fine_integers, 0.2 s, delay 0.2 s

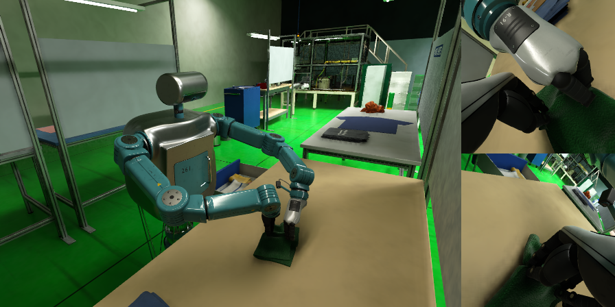R 522 8 851, 0 0 -100, -26 96 0, 2, tips 16 34 124, 21 51 125, 8 51 125. L 597 19 850, 0 0 -100, -26 96 0, 0, tips 16 -34 124, 22 -48 125, 4 -45 124. Base. Camera 893 -675 1435, -58 74 -34, 79 61 -3
52250,756,85077,4175,-31121,6,174,1554,3389,12440,2145,5052,12534,828,5074,12471,59749,1868,85046,4198,-31119,5,0,1561,-3400,12427,2160,-4775,12483,443,-4537,12440,0,0,0

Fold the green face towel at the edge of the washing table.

52068,738,89955,4045,-31069,117,0,2046,7258,10512,1820,2543,11139,470,3902,11770,59519,1853,89966,4126,-31117,6,0,2042,-7240,10482,1710,-2230,10965,538,-3426,11713,-25,1,0
